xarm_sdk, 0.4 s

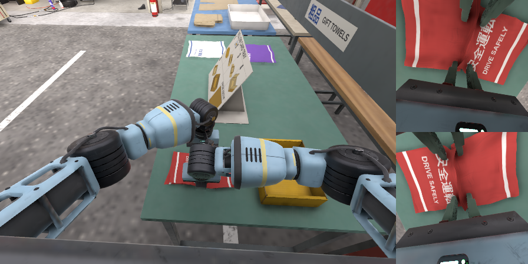R 433 7 816, 25 1 -97, 1 -100 -1, 22. L 533 7 815, -13 0 -99, -1 100 0, 22. Base. Camera 143 4 1395, 67 3 -75, 5 -100 0
right.set_servo_cartesian([433.3, 6.9, 816.5, -179.6, -14.4, 0.2])
right.set_gripper_position(173)
left.set_servo_cartesian([532.6, 7.2, 814.9, 180.0, -7.6, -179.6])
left.set_gripper_position(170)
base.move(0.0, 0.0, 0.0)

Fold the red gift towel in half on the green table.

right.set_servo_cartesian([433.4, 6.8, 813.6, -180.0, -14.1, 0.3])
right.set_gripper_position(107)
left.set_servo_cartesian([532.5, 7.4, 811.9, 180.0, -7.5, -179.7])
left.set_gripper_position(103)
base.move(-0.1, -0.1, 0.0)
